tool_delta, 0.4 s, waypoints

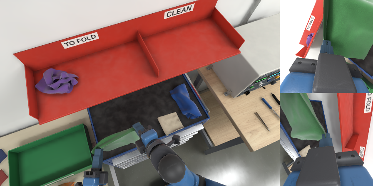R -23 647 170, -46 57 68, -19 -81 55, 2. L -184 724 88, 2 -3 100, 31 95 2, 2. Base. Camera 991, -2 90 44, 100 2 0

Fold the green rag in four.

R511471505502503499499 L478488483479517500499 B500500500
